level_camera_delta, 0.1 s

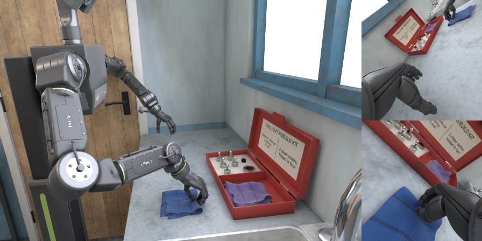R 22 500 717, -8 100 -1, 99 9 10, 5, tips 14 36 100, 18 53 104, 3 56 104, -10 55 103, -24 57 91. L -103 417 1200, 5 100 -3, -87 5 49, 72, tips 13 3 104, 17 -82 105, 4 -82 105, -10 -82 102, -24 -82 89. Base. Camera 514, -1 28 96, 100 5 0

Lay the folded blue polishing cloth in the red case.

R497500500500500500495t500502500i500496499m500498500r500496499l500497500 L500500500500500500501t500500501i500500500m500500500r500500500l500500500 B500500500
